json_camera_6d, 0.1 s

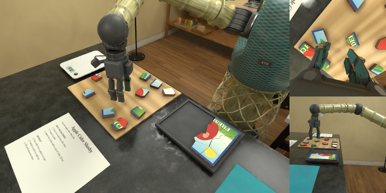R -89 -18 664, 0 74 67, 29 -64 71, 53. Camera 505, 0 -73 -68
{"arm": {"position": [-0.089, -0.018, 0.664], "rotation": [-0.958, -0.189, 0.215, 0.286, -0.642, 0.712], "gripper": 0.053}}

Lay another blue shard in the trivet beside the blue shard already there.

{"arm": {"position": [-0.148, -0.029, 0.678], "rotation": [-0.905, -0.289, 0.311, 0.425, -0.604, 0.675], "gripper": 0.053}}
